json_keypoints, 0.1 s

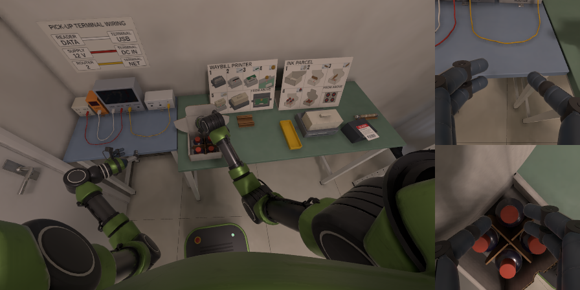R 621 -37 119, 27 -20 -94, -65 -76 -3, 37, tips 0 -28 146, 12 27 147, -12 27 147. L 535 363 147, 82 -12 -56, -14 -99 0, 46, tips 0 32 145, 12 -31 147, -12 -31 147. Base. Camera 101 -7 852, 51 -7 -86, -13 -99 0
{"right": {"points": [588.2, -12.8, 232.1, 639.9, -14.9, 120.0, 602.4, -58.4, 118.3], "thumb": [0.0, -27.8, 145.9], "index": [11.5, 26.8, 146.5], "middle": [-11.5, 26.7, 146.9]}, "left": {"points": [436.7, 377.6, 214.5, 530.3, 331.0, 147.1, 539.7, 396.0, 147.2], "thumb": [0.0, 32.2, 145.2], "index": [11.5, -30.5, 146.7], "middle": [-11.5, -30.8, 146.5]}, "base": [0.0, 0.0, 0.000]}

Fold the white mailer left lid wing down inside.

{"right": {"points": [569.5, -31.2, 231.9, 634.6, -26.6, 126.9, 601.1, -75.6, 121.0], "thumb": [0.0, -28.6, 145.9], "index": [11.5, 27.8, 146.5], "middle": [-11.5, 27.7, 146.8]}, "left": {"points": [436.7, 377.6, 214.5, 530.3, 330.8, 147.1, 539.8, 396.0, 147.2], "thumb": [0.0, 32.3, 145.1], "index": [11.5, -30.8, 146.6], "middle": [-11.5, -31.5, 146.4]}}
